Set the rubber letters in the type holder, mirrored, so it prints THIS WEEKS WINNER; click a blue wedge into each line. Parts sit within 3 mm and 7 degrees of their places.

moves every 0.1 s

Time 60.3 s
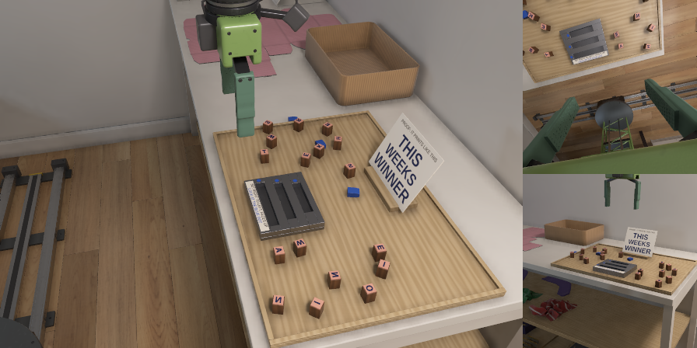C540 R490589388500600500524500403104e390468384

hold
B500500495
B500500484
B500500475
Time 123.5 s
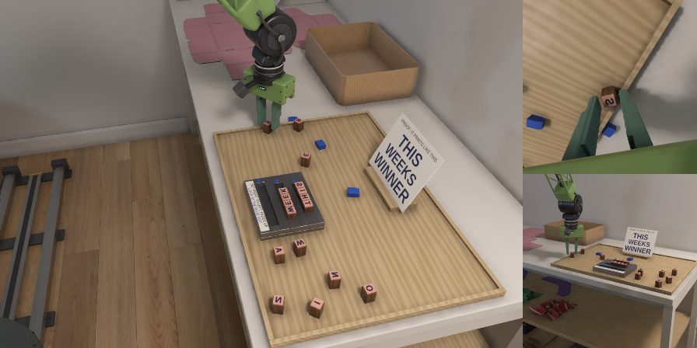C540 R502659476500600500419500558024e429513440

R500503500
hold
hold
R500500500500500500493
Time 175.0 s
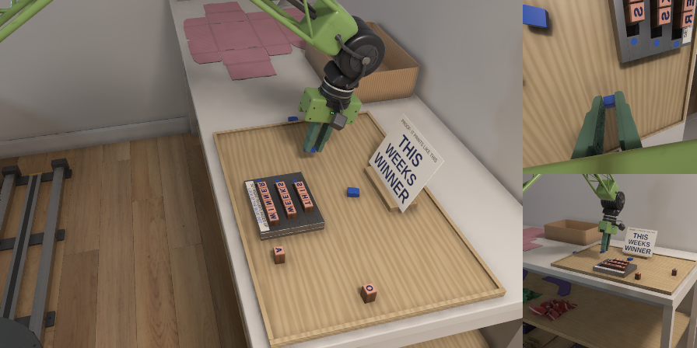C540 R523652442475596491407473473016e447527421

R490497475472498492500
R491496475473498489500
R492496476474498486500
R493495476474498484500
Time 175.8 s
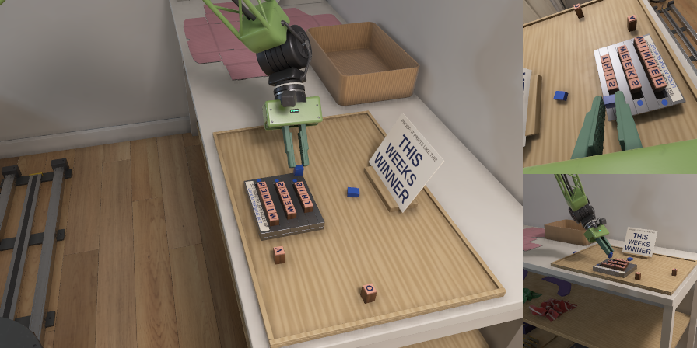C540 R517649422515568429402501480016e436520436

R497503490488496488500
R498505495493498493500
hold
hold
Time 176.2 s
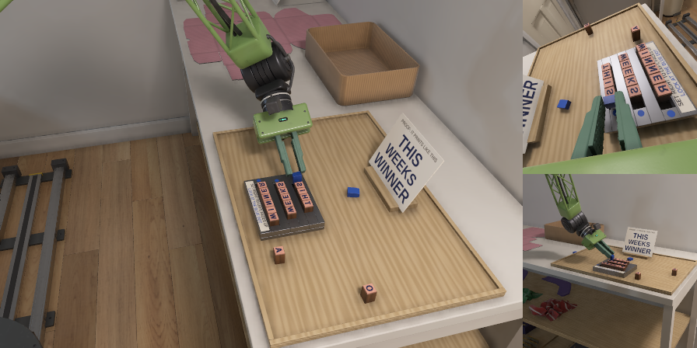C540 R517650419525557422403510476016e437522440

hold
hold
R500501500
R500502499
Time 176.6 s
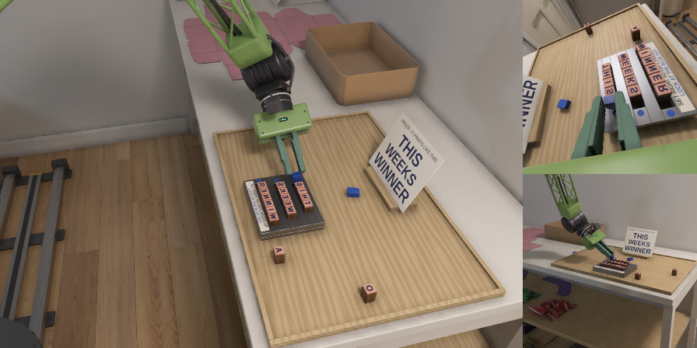C540 R517650419525557422403510477016e437522440

R500504498
R500504498
R499502498
R499501499499499501500
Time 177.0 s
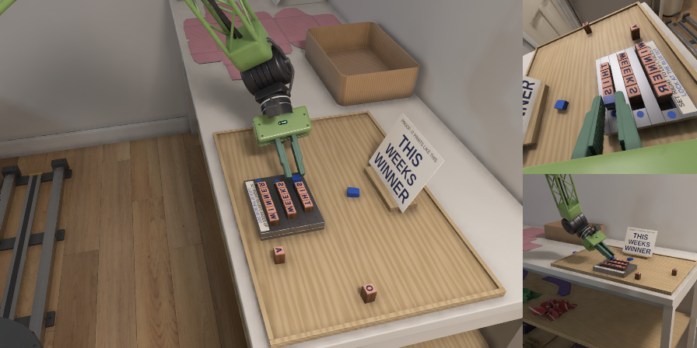C540 R516651419525557422403510476016e437523439

R500503500499499504500
R501505500499500506500
R501505500499501507500
R501503500499500506500
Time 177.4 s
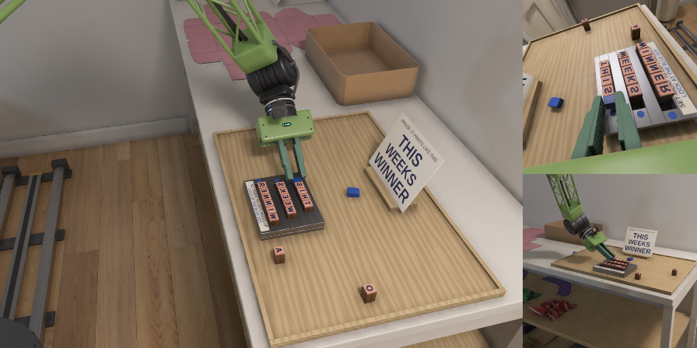C540 R517653419520558421403501476016e439525439

hold
hold
R500504500
R500507500
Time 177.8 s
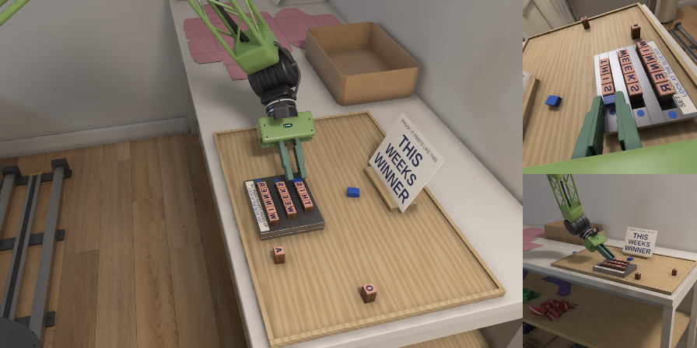C540 R517654419520558421403500476016e440526440

R500508499499500500500
R500510498
hold
R500510498
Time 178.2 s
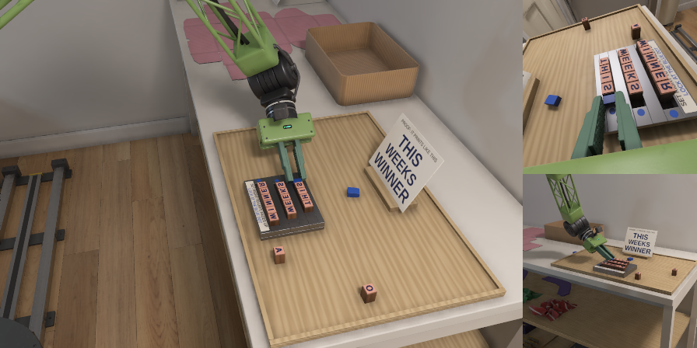C540 R517655419520556420403500476016e440527441

hold
hold
R500504499
R500500499
R500499499
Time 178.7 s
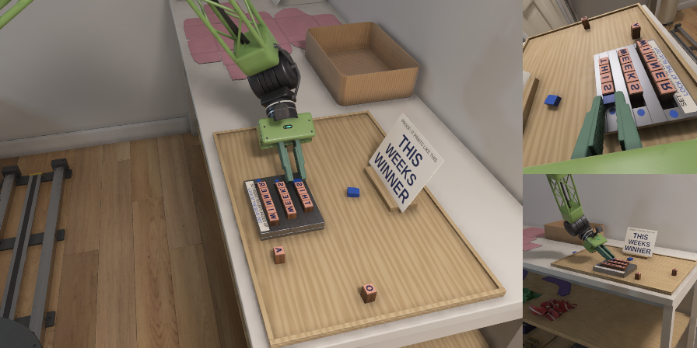C540 R517655419520557420403500476016e440527440

hold
hold
R500499500500500500510
R500499500500500500509
hold
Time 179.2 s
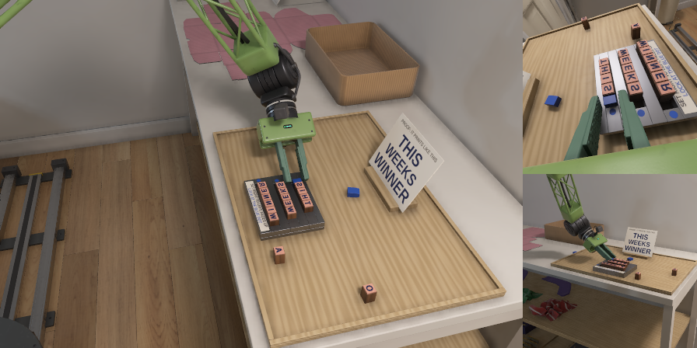C540 R517654419520557420403500476025e440527440

hold
R500497500
R500491500
R503487500502497502500
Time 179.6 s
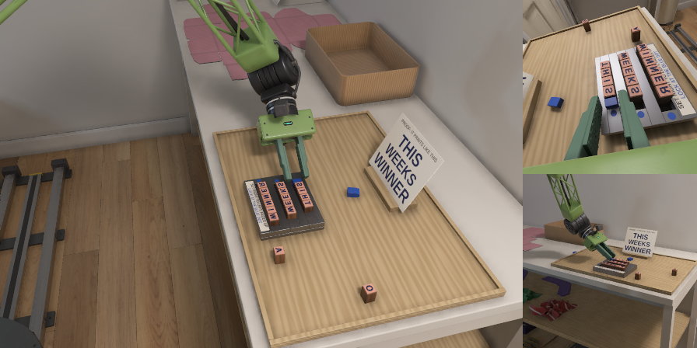C540 R517652419520558421403500475026e439526440

R508488500506492506500
R515492499510484511500
R522498499513475514500
R526503499514469515500
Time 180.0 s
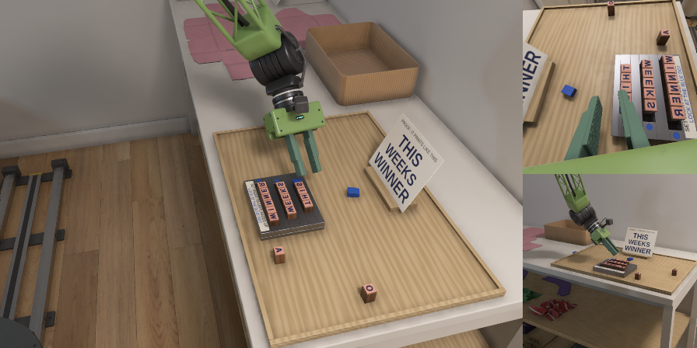C540 R524649419529572437415489448026e436517432

R527503501514467513500
R526502501513467510500
R524502501511468506500
R523503501509468504500
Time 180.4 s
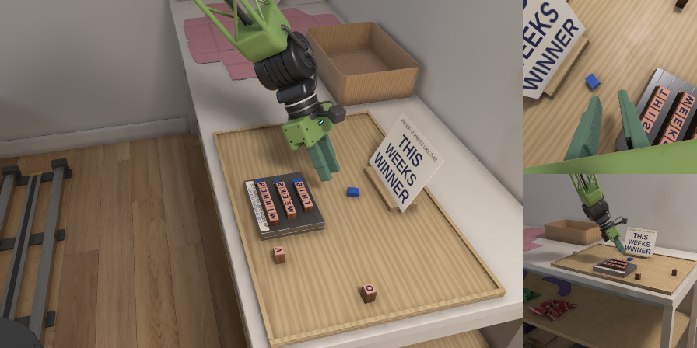C540 R535651419541585468450491414026e435511419

R522506502508469502500
R521510501508470499500
R517513501506475498500
R510513501503484498500
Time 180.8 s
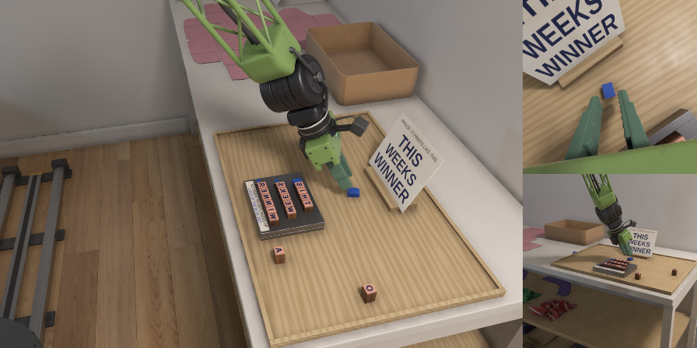C540 R543655420549587493488499401026e438511409

R505509501502493499500
hold
R500501500
hold
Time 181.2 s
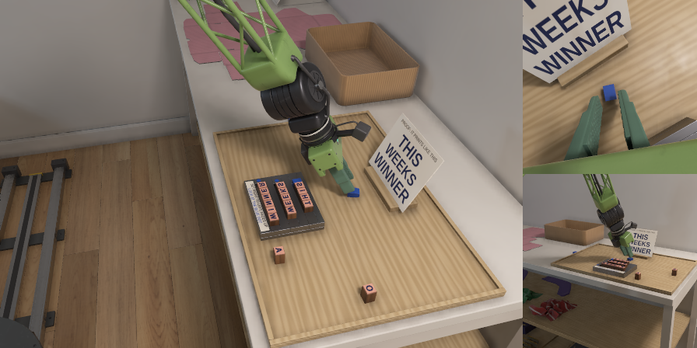C540 R544656420550587496491500400026e440513408

hold
R501507500500499500500
R501513500499498500500
R501514500
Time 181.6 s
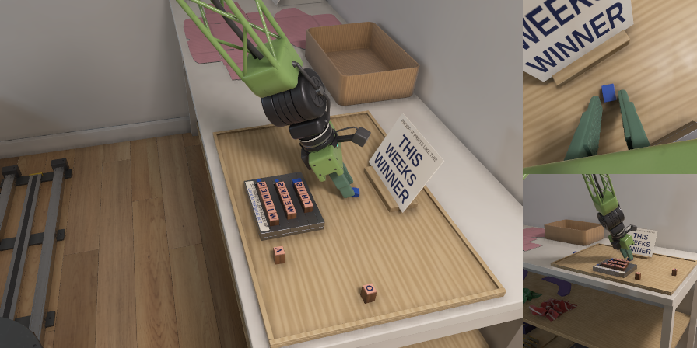C540 R544660420550587496493500400026e441514408

R500508501500500500484
R500504500
hold
hold
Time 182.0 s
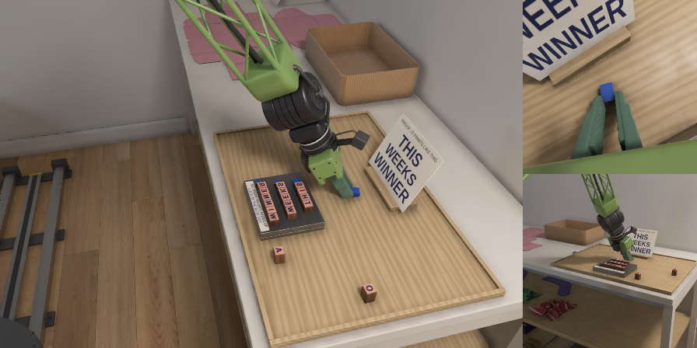C540 R544661420550587496493500400017e442516408

R500501500
hold
R499500500
R498493500497498500500
R496484500493495501500
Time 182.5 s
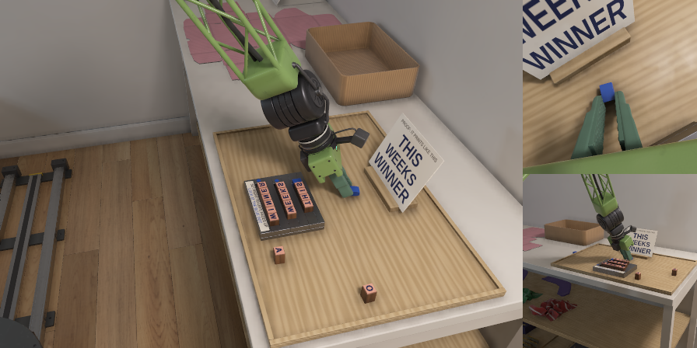C540 R544659420550587495495497400016e442515408

R490475500486489503500
R484471499478484506500
R478475499471479509500
R475483499465474513500
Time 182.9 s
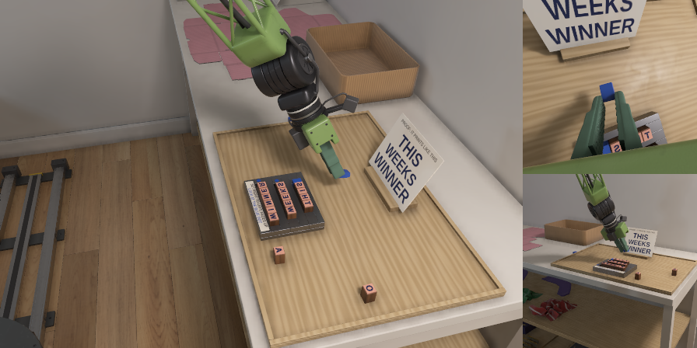C540 R536648420545586477523464410016e434508413

R473491499463472516500
R472494499463473519500
R472495499464474521500
R472496499465475524500
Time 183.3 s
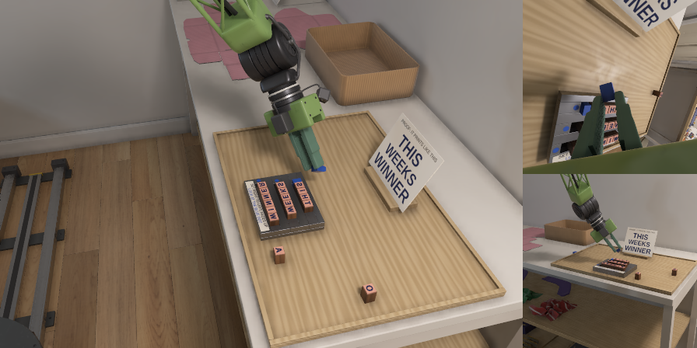C540 R524646419537578449566439456016e431508424

R472496500465476526500
R473496500466478528500
R474498500468480530500
R475500500471482530500
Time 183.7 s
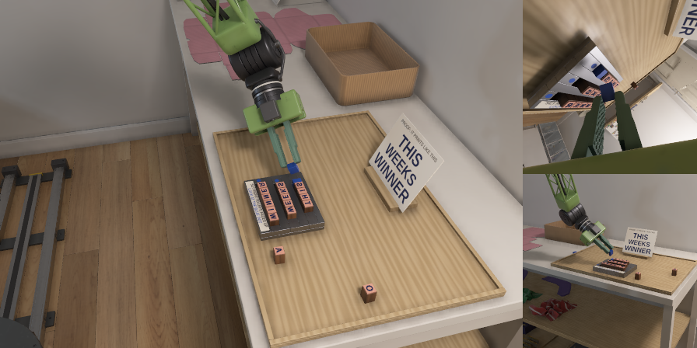C540 R513644419529561426593465508016e431513436

R480506501477487524500
R486512501483492517500
R492514500490496510500
R497512500
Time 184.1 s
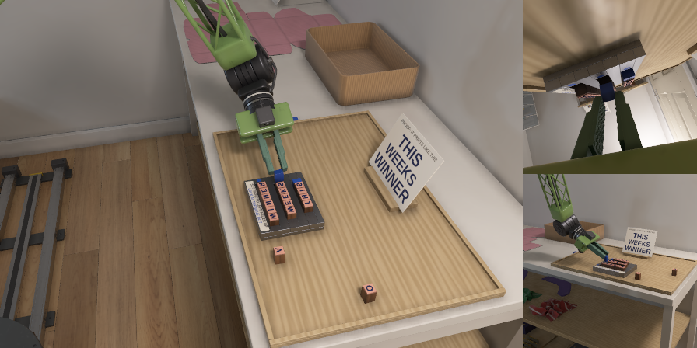C540 R507649419525549417597490523016e434521443

R499506500
hold
hold
hold
R500502499
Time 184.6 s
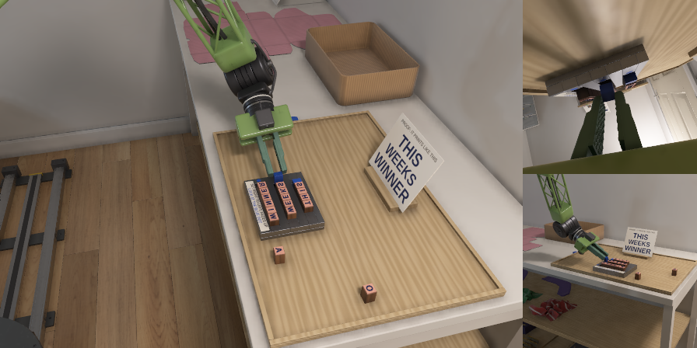C540 R507650419525550417597489523016e434522444

R500503498500500501500
R500504498
R499503498
hold
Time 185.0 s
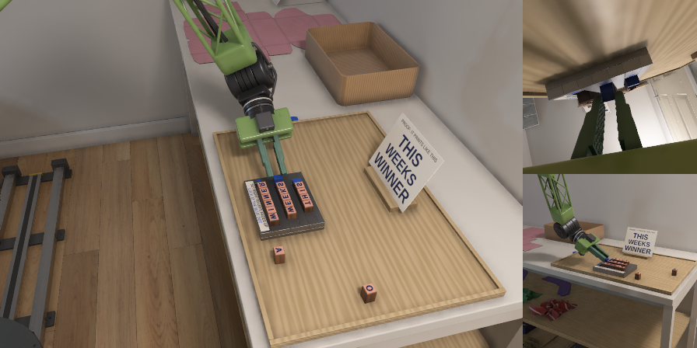C540 R507651418525550417597490523016e435523443

R499502499499499502500
R500504500499500505500
R500505500499500508500
R501504500499500508500
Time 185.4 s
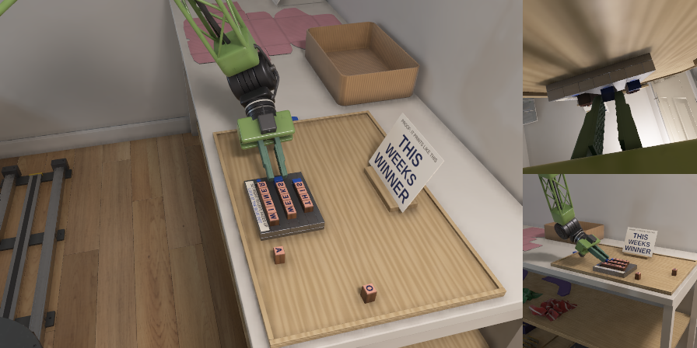C540 R507653418522550416597497524016e436524443

R500502500499500504500
hold
hold
hold
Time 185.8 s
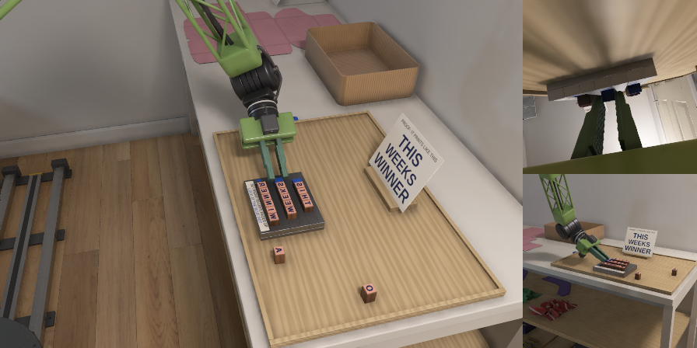C540 R508653418521550416597500524016e437525444

R500504499
R500507499
R500509499
R500512499
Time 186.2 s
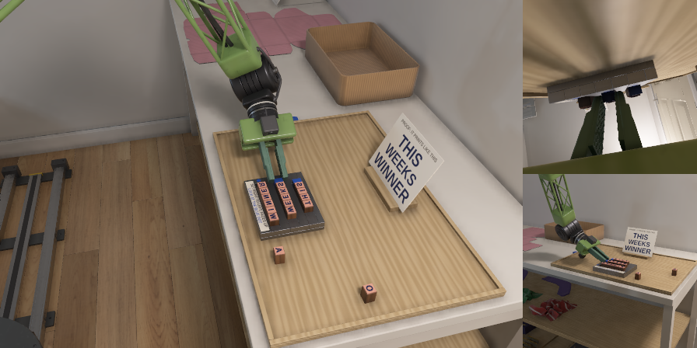C540 R507654419521549415597500524017e437526444

hold
hold
R500504498
R500500498
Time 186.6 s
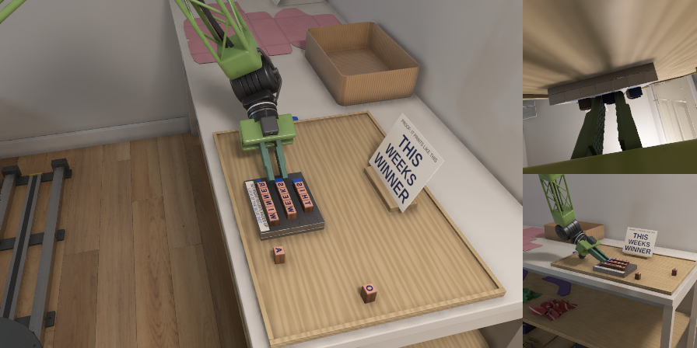C540 R507654419521550416597500524016e437526444

R500499498
R500498499
hold
hold
R500500500500500500500
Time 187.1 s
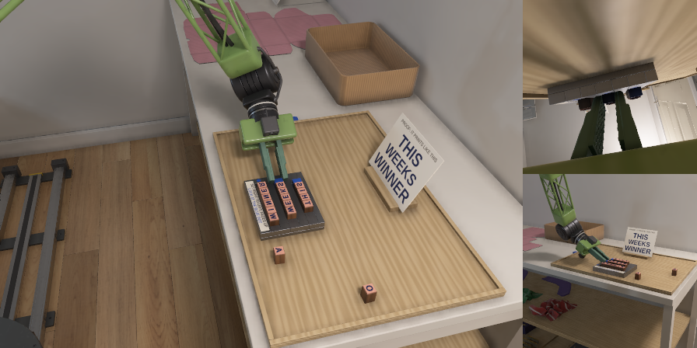C540 R507654419520551417597500524016e437525444

hold
hold
hold
R500500500499500500510
R500500500499500500509
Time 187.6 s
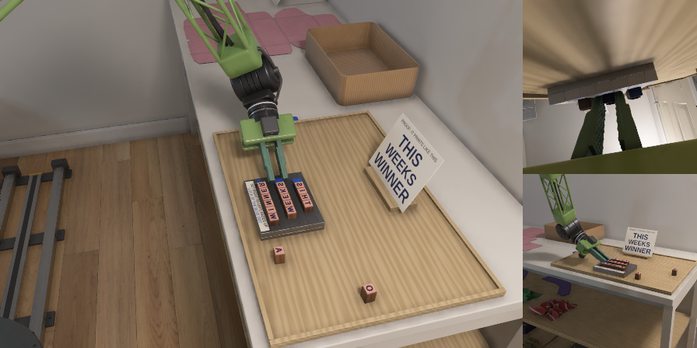C540 R508654419520551417597500524017e437525443

hold
hold
R500499500
R500494500
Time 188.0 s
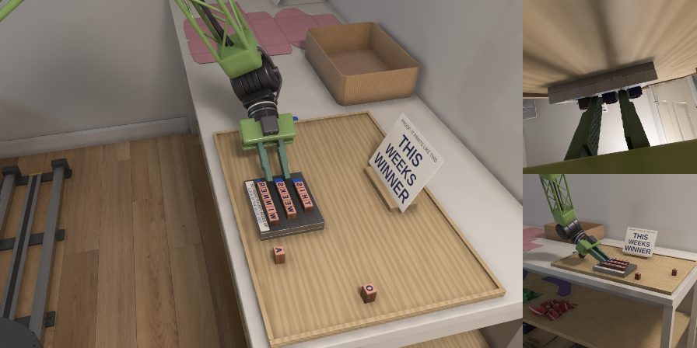C540 R507654419521551416597500524026e437525444

R501491504501500500500
R503492515506500501500
R505497530513501503508
R508500546520501504500
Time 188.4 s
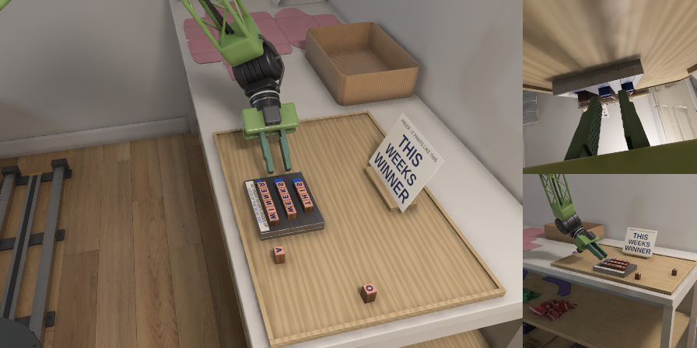C540 R508651425519559421597500523026e434522444

R510504559525501504500
R511506566528501505500
R511505569530501506500
R511504570531502506500
